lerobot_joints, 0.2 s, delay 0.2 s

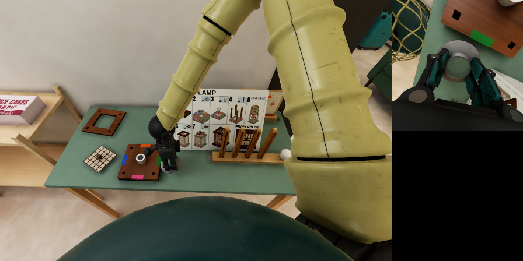R joints 123 8 36 129 -87 -34 21, 497 -5 78, 0 -1 -100, 99 -15 0, 45. Torso joints 663. Base. Head -15 52. Camera 123 -19 745, 60 -16 -78, -25 -97 0
{"j1.pos": 122.9, "j2.pos": 8.0, "j3.pos": 36.0, "j4.pos": 128.6, "j5.pos": -87.0, "j6.pos": -34.1, "j7.pos": 21.0, "grip.pos": 40, "t1.pos": 663.5, "forward.pos": 0.0, "left.pos": 0.0, "turn_left.pos": 0.0, "pan.pos": -14.7, "tilt.pos": 51.6}

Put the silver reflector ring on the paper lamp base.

{"j1.pos": 120.7, "j2.pos": 4.9, "j3.pos": 44.2, "j4.pos": 118.6, "j5.pos": -74.9, "j6.pos": -41.0, "j7.pos": 5.8, "grip.pos": 32, "t1.pos": 663.2, "forward.pos": 0.0, "left.pos": 0.0, "turn_left.pos": 0.0, "pan.pos": -14.7, "tilt.pos": 51.6}
